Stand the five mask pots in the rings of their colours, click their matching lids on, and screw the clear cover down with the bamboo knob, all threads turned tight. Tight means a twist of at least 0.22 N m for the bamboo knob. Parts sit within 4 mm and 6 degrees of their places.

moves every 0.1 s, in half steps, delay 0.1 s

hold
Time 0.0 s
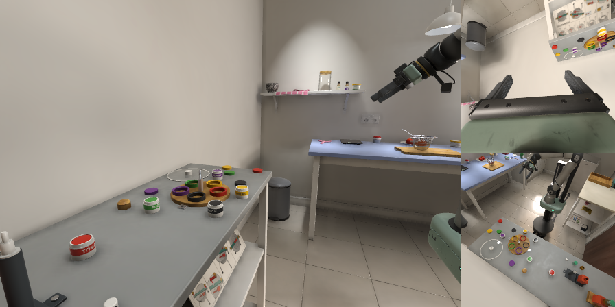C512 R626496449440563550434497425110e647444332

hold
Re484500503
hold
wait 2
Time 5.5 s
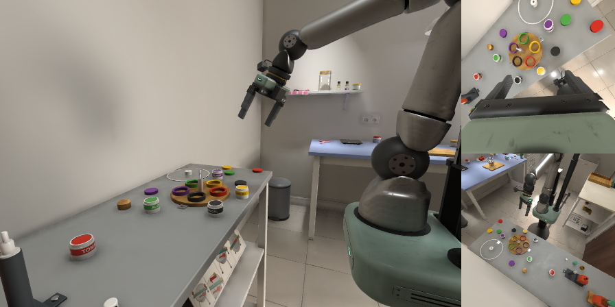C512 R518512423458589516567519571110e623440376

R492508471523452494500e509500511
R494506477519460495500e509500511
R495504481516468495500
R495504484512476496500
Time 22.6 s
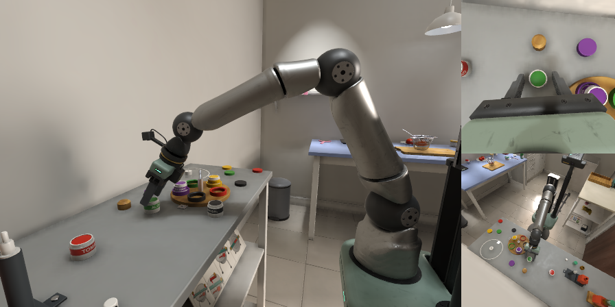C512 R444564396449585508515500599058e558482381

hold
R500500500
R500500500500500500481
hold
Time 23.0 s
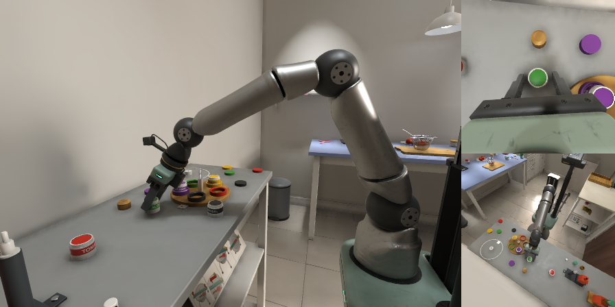C512 R444566396449585508515500599058e558482381

R500500500
hold
hold
R500500500500500500497
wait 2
R500484503500500500490
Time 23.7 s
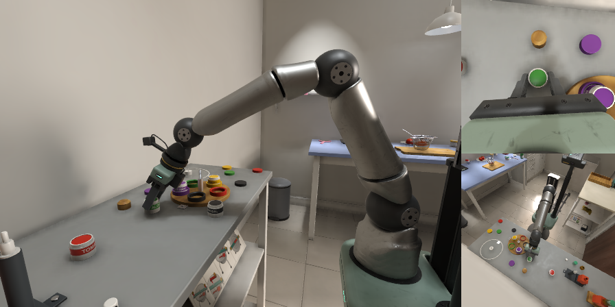C512 R444566396449585508515500599041e558482381

R502468506500502500490
R512456524500504500490
R518452542500506500500
R527450563500510500500
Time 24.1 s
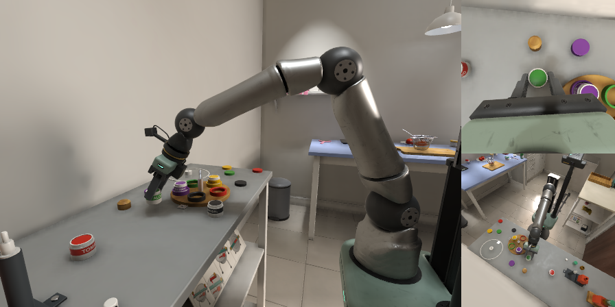C512 R446557401449585510518500598041e562480382

R533454576500512500500
R539464584500514500500
R542476584500516500500
R543490586500516500500
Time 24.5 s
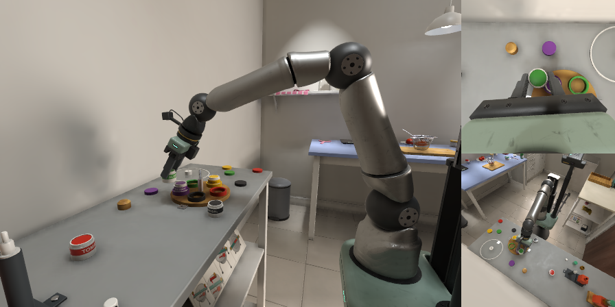C512 R455549419450585515528500596041e569477386

R546504586500514500500
R541516577500512500500
R538524567500510500500
R526530546500508500500
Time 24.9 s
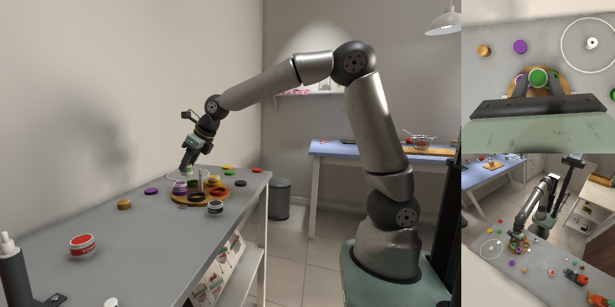C512 R464552436451585519537500593041e572476390

R516526526
R506516511502502499500
hold
hold
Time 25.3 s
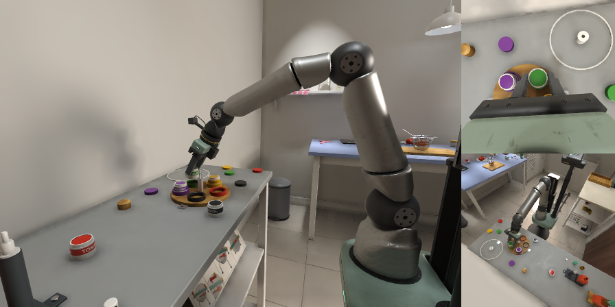C512 R466556439452585521539500592041e572476391

hold
R500516500
R500532500
R500536500e485506497
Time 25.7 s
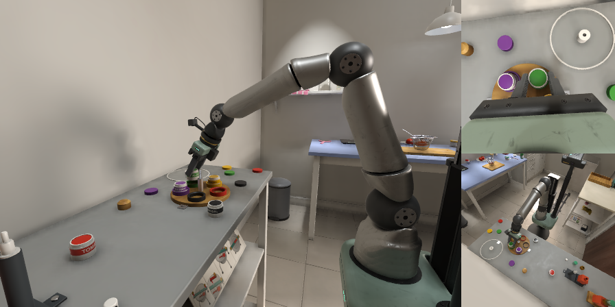C512 R466559439452585521539500592041e570476391

R500526500500500500517
R499514498
R500506500
hold
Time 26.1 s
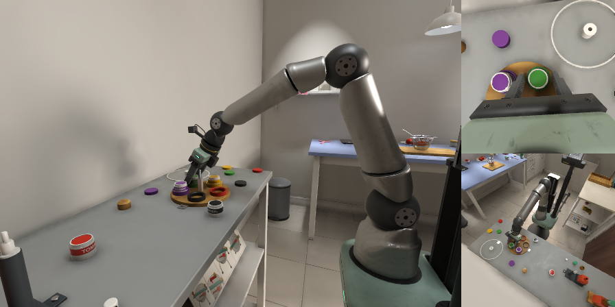C512 R466563439452585521539500592058e569477391

hold
hold
R500480500
R503460495500498500500
R514448476499496498500
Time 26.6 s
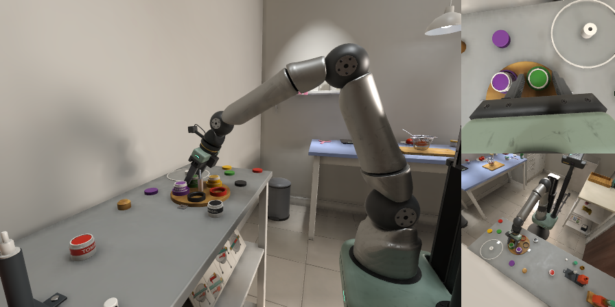C512 R466560439452585521539500592058e571476391

R523446456499492498500
R536448436499486498500
R546458420499484498500
R551478410500482497500
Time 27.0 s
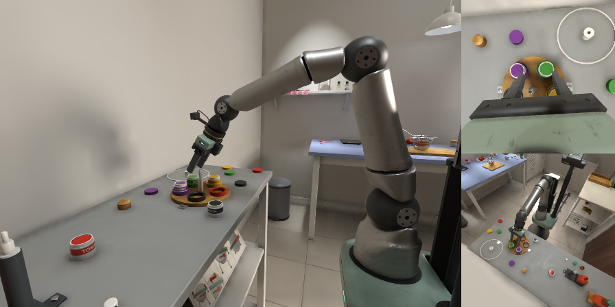C512 R472549428452586516532500595058e584472388

R550498406499480496500
R545512405499480496500
R541522403499480496500
R536528407497482497500
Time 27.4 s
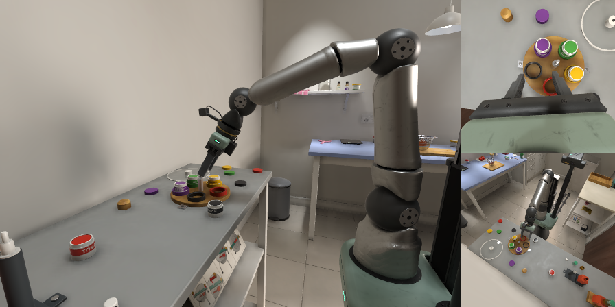C512 R483549407452587509518500598058e597470387

R531530417499486498500
R520528438499490498500
R511524463
R505514483
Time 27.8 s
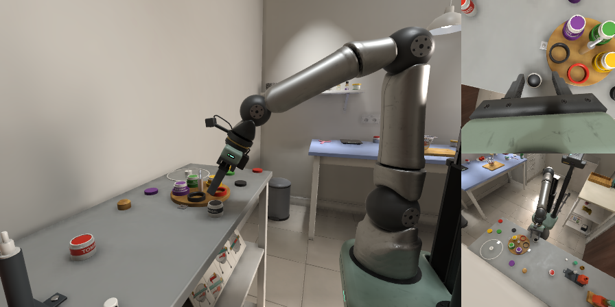C512 R488555391452588504508500600058e600470387

R502506493
hold
hold
R498520501
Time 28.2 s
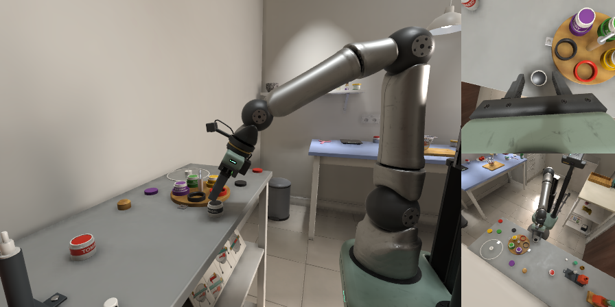C512 R489557389452588503508500600058e600470387

R498542501
R500544500
R503534500
R501520502
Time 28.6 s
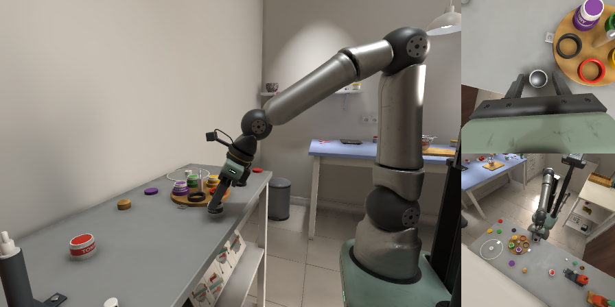C512 R489564390452588503508501600058e596470386

hold
R500500500
R499500498500498500481
hold
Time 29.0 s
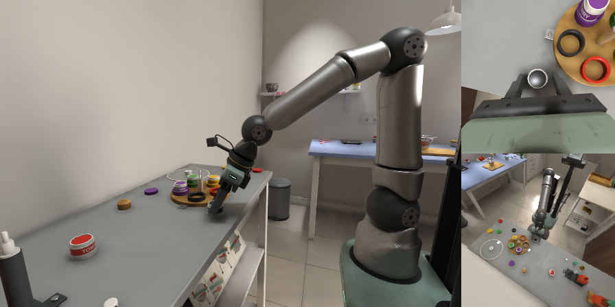C512 R489566390452588503508501600058e596470386

R500498500
hold
hold
R500500500500500500497
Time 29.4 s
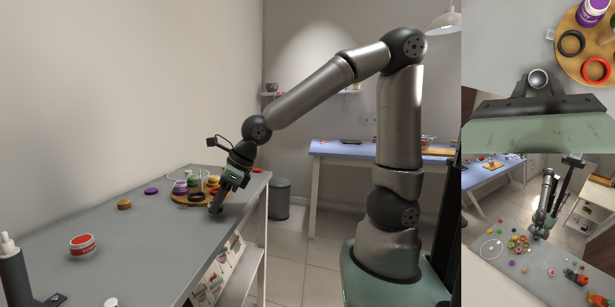C512 R489566390452588503507501600041e596470386

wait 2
R500486500500500500490
R498472504500502500490
R488466517500502500490
R472466532502504499500
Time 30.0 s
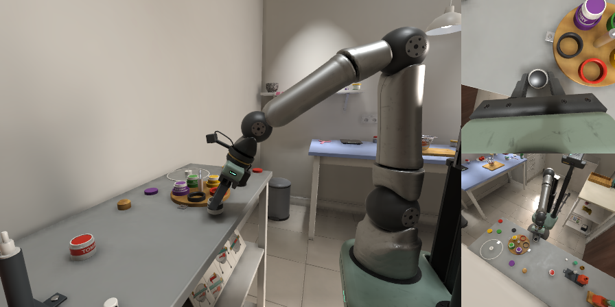C512 R488562390452588503508501600041e597470386

R459468551500506500500
R452474562500506500500
R452482562500506500500
R456490553501506502500
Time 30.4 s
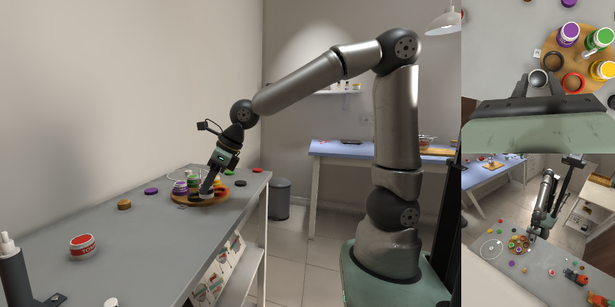C512 R479555402453588505512500599041e589471386

R468500541501504502500
R482506525
R492506512500502500500
hold
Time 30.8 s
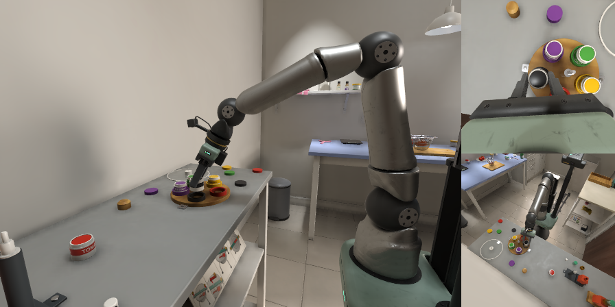C512 R473556410453588507514500599041e583472387

hold
R500516497
R500532497
R500534500
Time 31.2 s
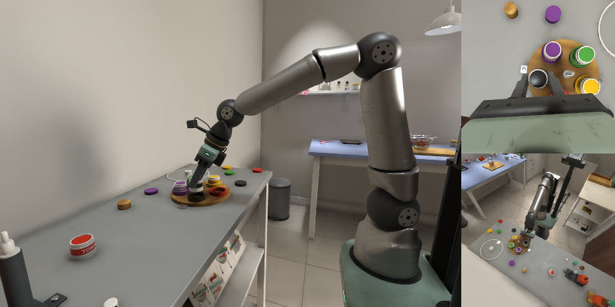C512 R473558409453588507515500599041e582473387

R501528502500500500517
R500516500
hold
hold
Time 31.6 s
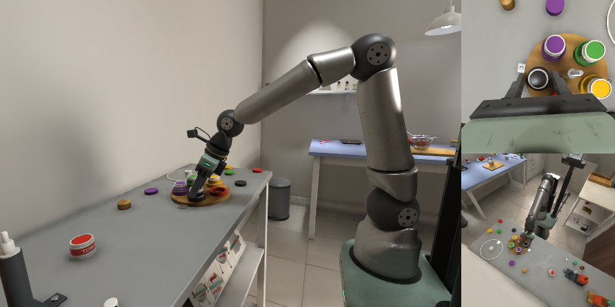C512 R473563410453588507515500599058e580473387

hold
hold
R499482498
R496466495
R481466479500498500500
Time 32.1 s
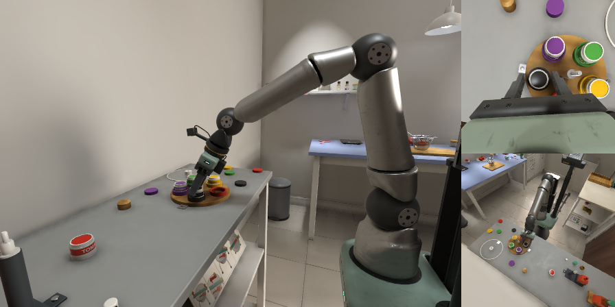C512 R473559409453588507515500599058e582473387

R462474462500496500500
R447482443501494502500
R439488431500492503500
R436496420500490503500e453516473
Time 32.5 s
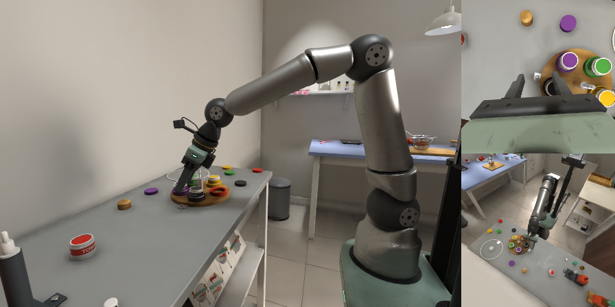C512 R462555397452588505510500599058e575475384

R438502419500490503500
R440504415500490503500
R441506419500490503500
R441506417500488503500
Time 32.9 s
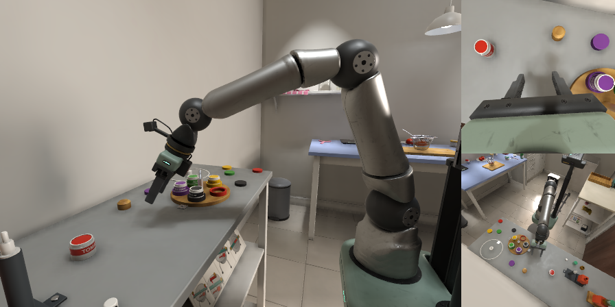C512 R448556379451587501503500600058e564479378

R441504417500490503500
R442500415501490504500
R442498415501490504500
R445496421500492503500
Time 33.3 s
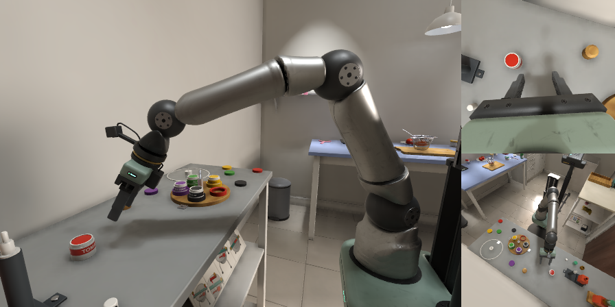C512 R435556360449586498495500600058e553486371

R449496430498494501500
R462500449498496501500
R475506469
R489504486
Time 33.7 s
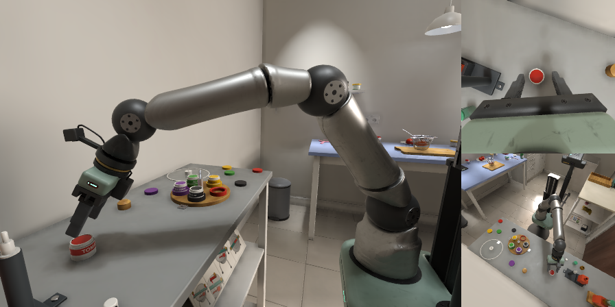C512 R426556349449586496492500600058e545493367

hold
hold
hold
R498522501
R498542501501498502500
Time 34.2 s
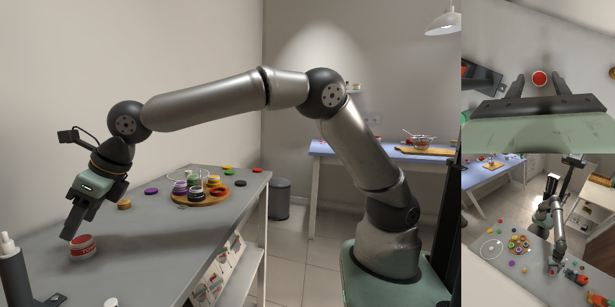C512 R426557348448585496492500600058e544494366

R500546500
R501534502
R500520500
R500508500
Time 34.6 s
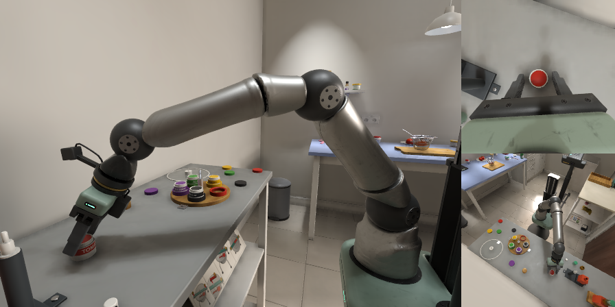C512 R426565349448585496491500600058e543495366

hold
R500500500500500500481
hold
hold
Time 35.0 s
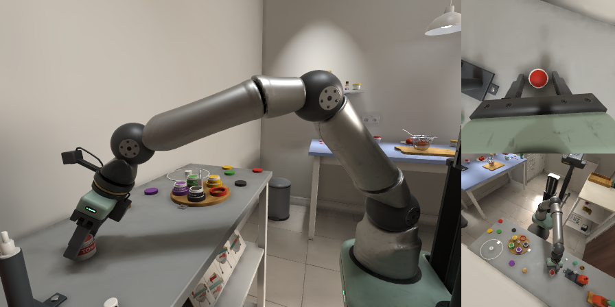C512 R426566349448585496491500600041e543495366

hold
hold
R500500500500500500497
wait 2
R504484505500500500490
R510470512500502500490
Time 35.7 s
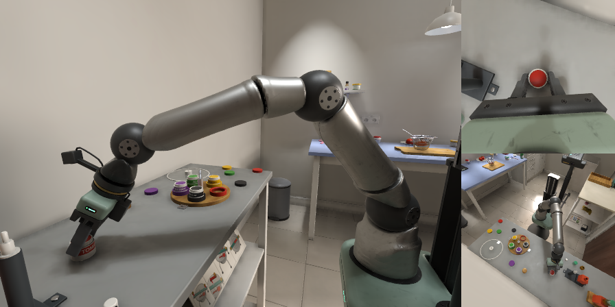C512 R426565349448585496491500600041e544495366

R526468533500502500490
R544478555500504500500
R560480572499506498500
R567480577499508498500
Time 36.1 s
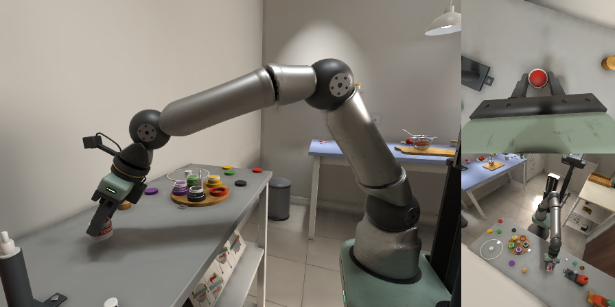C512 R435559360448585497494500600041e553486372

R571478579500508500500
R572480578502508499500
R572480578502510499500
R574480579500510500500
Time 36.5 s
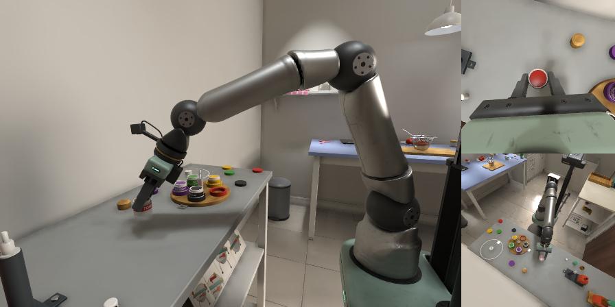C512 R451554377447585501501500600041e568477379

R572478578499510498500
R572480578500510497500
R572484578502510499500
R572488581500510500500
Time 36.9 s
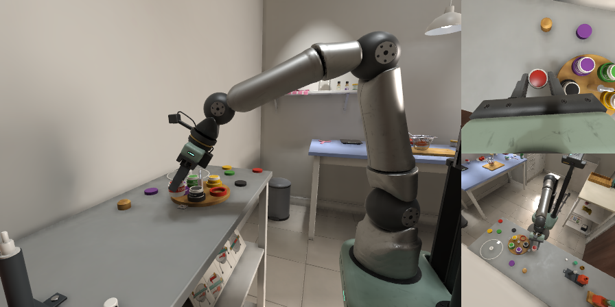C512 R468550394448585504508500600041e584472384

R572494581499510498500
R569500580500508500500
R563510578500508500500
R556520573502506499500
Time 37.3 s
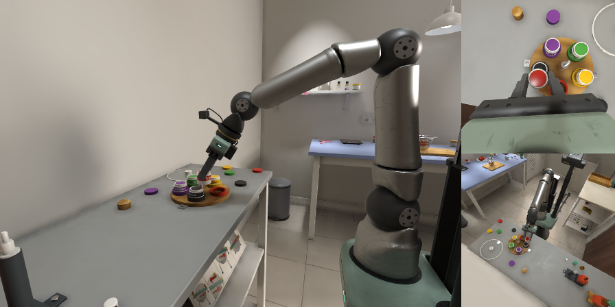C512 R483550412448585507515501599041e596470388

R540526553502504499500
R521528529
R507518512500502500500
R503506503
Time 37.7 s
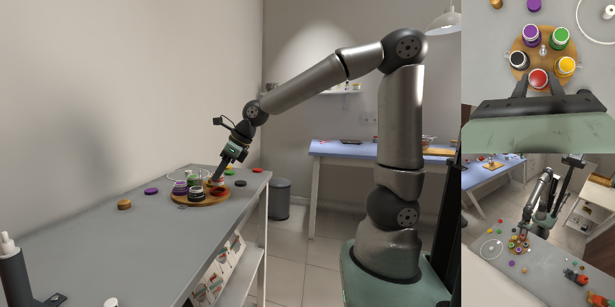C512 R489556420448585509517500599041e598470389

hold
hold
R499516498
R499532498
R500534500
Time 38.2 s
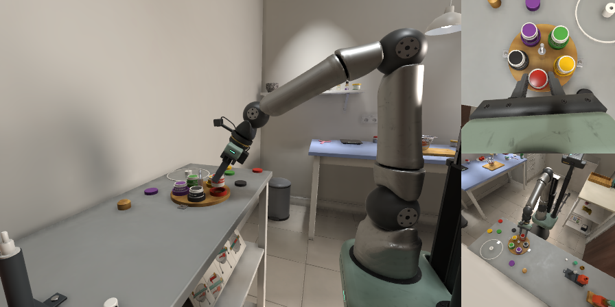C512 R489558420448585509517500599041e597470389

R501528502500500500517
R500518500
hold
hold
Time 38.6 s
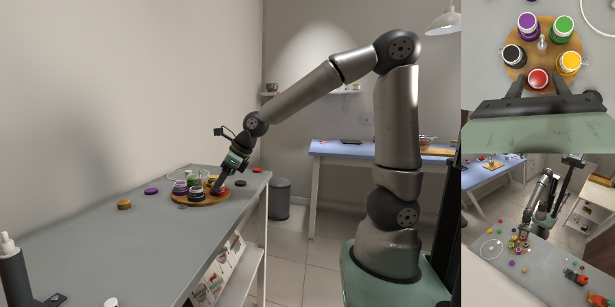C512 R489563420448585509517500599058e595470389

hold
hold
R501482502
R505466506500502500500
R518464526499508498500
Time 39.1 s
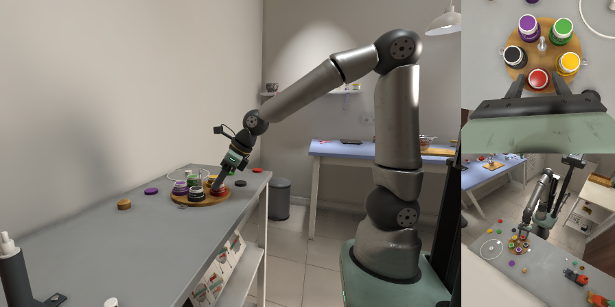C512 R489559420449585509518500598058e597470389

R531474552499514496500
R546492573499520496500
R555508582499524496500
R558516582499526496500
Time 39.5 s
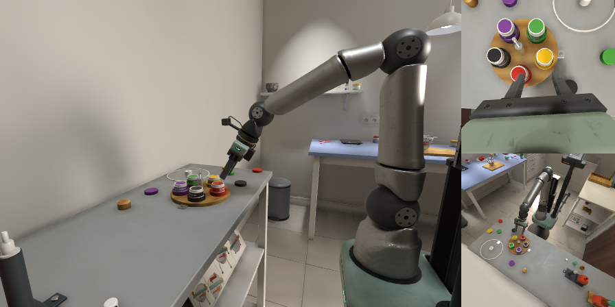C512 R499557435453587515532500595058e601470390

R552522574499522496500
R537522555500516497500
R522518534499510498500
R511510517
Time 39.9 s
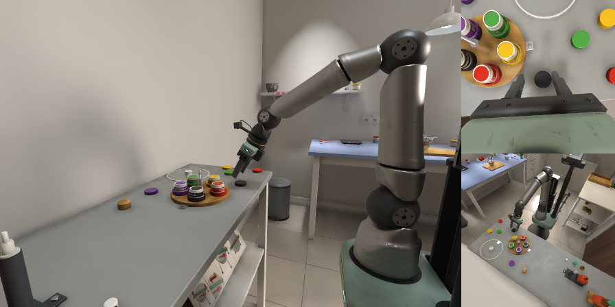C512 R507561447457588520543500590058e601470390

hold
hold
hold
hold
R499518498
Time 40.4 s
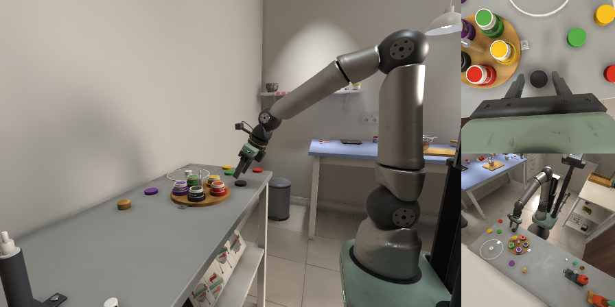C512 R508562448457588520544500590058e600470391

R500534500
R500538500
R500530500
R500516500
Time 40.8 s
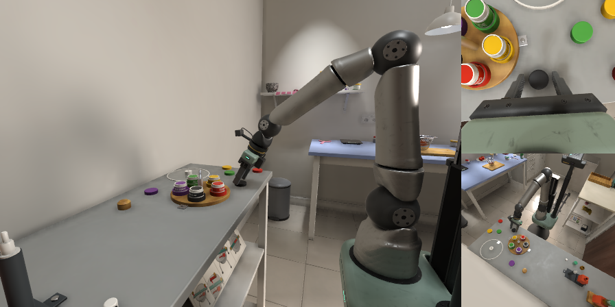C512 R508569448457588520544500590058e596470391

hold
hold
R500500500502500499478
hold
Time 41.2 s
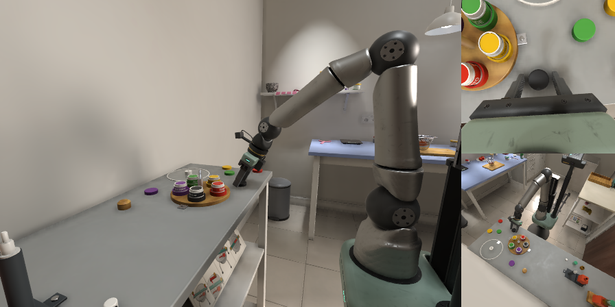C512 R508569448457588521544500590050e596470391

hold
hold
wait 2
R499484498500500500490
R497468493
